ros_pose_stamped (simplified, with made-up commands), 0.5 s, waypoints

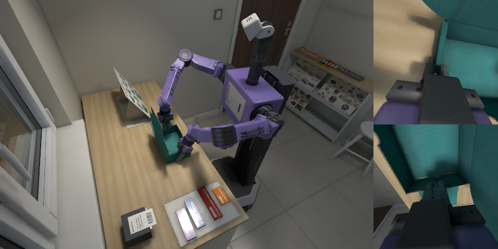R 503 -157 817, 2 0 -100, 99 13 2, 16. L 477 71 765, 48 8 -88, 12 -99 -2, 14. Base. Camera 653 797 1746, -22 -70 -69, -96 28 2
right_pose: {position: {x: 0.5032, y: -0.1565, z: 0.8175}, orientation: {x: 0.659, y: 0.752, z: 0.004, w: 0.006}}
right_gripper: {position: 0.0165}
left_pose: {position: {x: 0.4775, y: 0.0711, z: 0.7646}, orientation: {x: -0.967, y: -0.058, z: -0.248, w: 0.025}}
left_gripper: {position: 0.0138}
base: {forward: 0.0000, left: 0.0000, turn_left: 0.000}

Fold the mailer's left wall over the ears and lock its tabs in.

right_pose: {position: {x: 0.5043, y: -0.1576, z: 0.8127}, orientation: {x: 0.659, y: 0.752, z: 0.003, w: 0.004}}
right_gripper: {position: 0.0168}
left_pose: {position: {x: 0.4787, y: 0.0712, z: 0.7521}, orientation: {x: -0.966, y: -0.056, z: -0.251, w: 0.034}}
left_gripper: {position: 0.0289}
